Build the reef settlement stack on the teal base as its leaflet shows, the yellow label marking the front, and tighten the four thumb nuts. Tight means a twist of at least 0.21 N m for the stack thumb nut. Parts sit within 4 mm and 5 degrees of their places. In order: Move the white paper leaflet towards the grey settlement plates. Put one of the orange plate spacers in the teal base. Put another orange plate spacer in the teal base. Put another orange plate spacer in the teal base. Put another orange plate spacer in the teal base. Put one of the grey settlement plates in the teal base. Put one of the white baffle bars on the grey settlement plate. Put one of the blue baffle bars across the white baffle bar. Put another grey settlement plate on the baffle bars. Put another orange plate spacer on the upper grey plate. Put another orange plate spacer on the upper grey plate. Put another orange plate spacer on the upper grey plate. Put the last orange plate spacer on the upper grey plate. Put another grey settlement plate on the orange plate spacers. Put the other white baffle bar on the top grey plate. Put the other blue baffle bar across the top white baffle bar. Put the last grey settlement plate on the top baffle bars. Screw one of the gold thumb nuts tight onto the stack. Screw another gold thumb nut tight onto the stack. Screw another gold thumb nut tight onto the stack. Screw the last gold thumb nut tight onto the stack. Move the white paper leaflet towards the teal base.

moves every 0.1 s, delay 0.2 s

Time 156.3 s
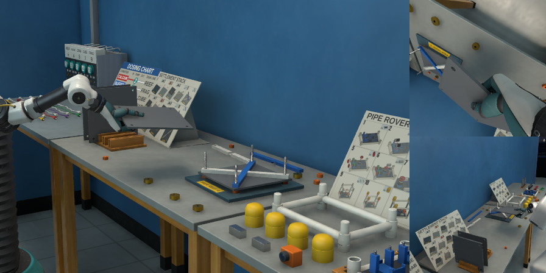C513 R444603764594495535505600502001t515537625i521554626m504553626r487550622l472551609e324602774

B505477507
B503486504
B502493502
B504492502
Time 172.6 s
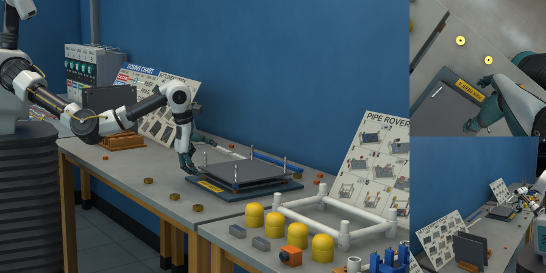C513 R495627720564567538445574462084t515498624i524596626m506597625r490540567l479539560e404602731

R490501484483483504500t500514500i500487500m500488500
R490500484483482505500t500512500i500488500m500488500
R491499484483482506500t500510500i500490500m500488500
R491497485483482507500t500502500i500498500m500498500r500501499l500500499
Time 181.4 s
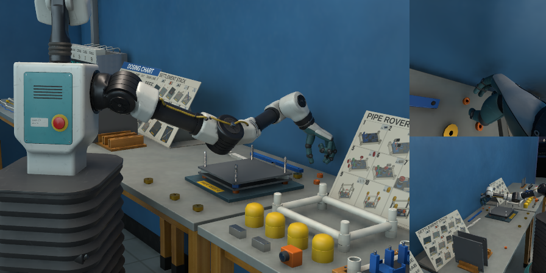C513 R595639762499600498598502521035t515522624i524572625m506572625r490540566l479539560e509603706

hold
hold
R498510499501500500500
R498522499
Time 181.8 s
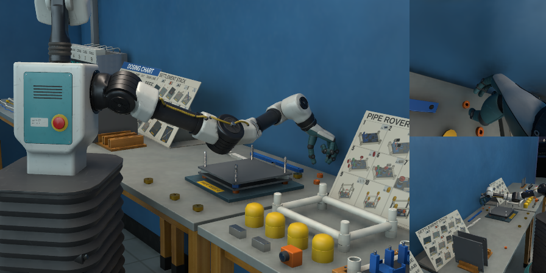C513 R596639763500600500598500522035t515522624i524572625m506572625r490540566l479539560e509603706

R498529499
R498524499500499500500
R498514499
R498504499
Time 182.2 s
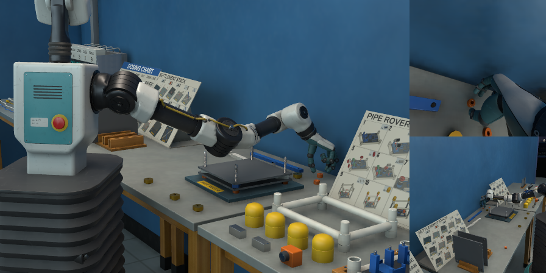C513 R596648763500600500597500522035t515522624i524572625m506572625r490540566l479539560e508605706

hold
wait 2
Rt500505500i500495500m500495500
hold
Ri500495500m500495500
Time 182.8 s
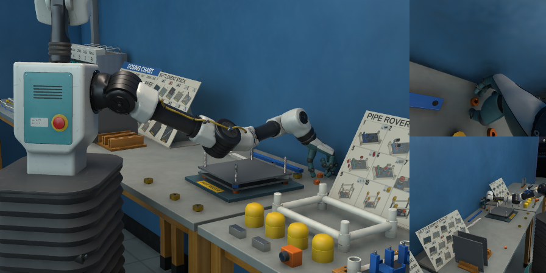C513 R596651763500600500597500523035t515522624i524572625m506572625r490540566l479539560e507607707

Rt500503500i500494500m500495500
Rt500503500i500495500m500495500
Rt500503500i500494500m500495500
Rt500504500i500494500m500495500
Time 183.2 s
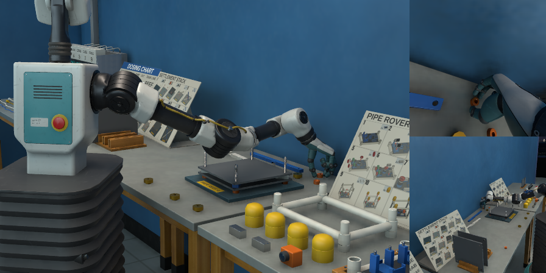C513 R596651763500600500597500523025t515527624i524566626m506566625r490540566l479539560e507607707

Rt500504500i500494500m500495500
Rt500501500i500494500m500495500
Rt500502499i499498499m500499499
Rt500507498i499497498m500498498r500500499l500500499
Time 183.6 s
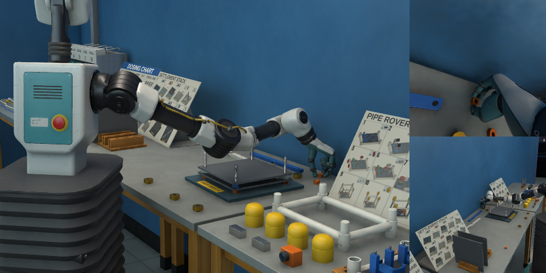C513 R596651763500600500597500523016t515529624i524560626m506561626r490540566l479539560e507607707

Rt501513497i499496498m500497498r500500497l501500497
R497490499t501513497i499495498m500496498
R494475500499500500500i499494498r500500497l501501497
R482467506497499501500i499493498m500495498r500500497l501501497
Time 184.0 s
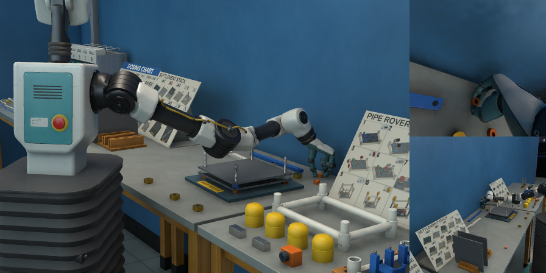C513 R596651763500600500597500523014t515531624i524559626m506560625r490540564l479539558e507606707

R463470515493497503500
R448478523491494504500r500500497l500500498
R443481528491492504500
R443481532494490503500r500501497l500500498
